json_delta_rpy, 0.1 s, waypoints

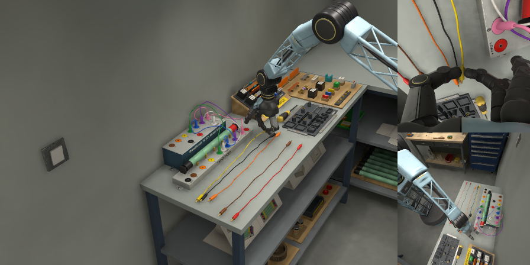R 801 -254 42, 5 -3 -100, 88 -48 6, 3, tips 0 -17 160, 30 108 169, 0 10 160, -30 107 170. Base. Camera 141 1331 1099, 46 -71 -52, -86 -51 -7

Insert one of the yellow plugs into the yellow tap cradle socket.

{"arm": {"position": {"x": -0.3, "y": -0.6, "z": 0.2}, "rotation": {"roll": 0.0, "pitch": 0.1, "yaw": 0.0}, "grip": 0.00, "thumb": {"thumb_x": 0.0, "thumb_y": 19.3, "thumb_z": -14.1}, "index": {"index_x": 0.0, "index_y": -10.1, "index_z": 6.4}, "middle": {"middle_x": 0.0, "middle_y": -28.0, "middle_z": -21.6}, "ring": {"ring_x": 0.0, "ring_y": -3.7, "ring_z": 2.1}}, "base": {"forward": -0.1, "left": 0.0, "turn_left": 0.0}}
